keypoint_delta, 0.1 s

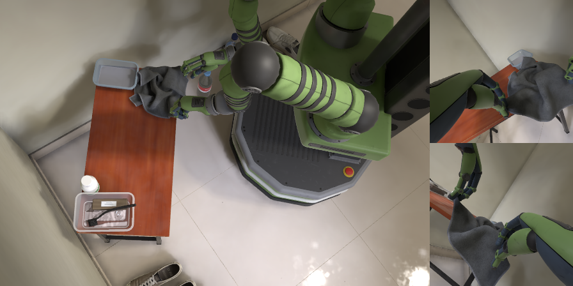R 70 1384 756, -67 73 -15, -71 -68 -15, 29, tips 15 18 147, 23 63 144, 6 63 144. L 52 1326 568, -21 98 2, 98 21 -8, 1, tips 15 -35 146, 22 -52 143, 6 -49 144. Camera 1915, 11 94 33, 99 -12 0

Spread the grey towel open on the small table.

R500500500497497499503503501t500500500i500500500m500500500 L500500500496499500504501500t502482498i499509496m500507497
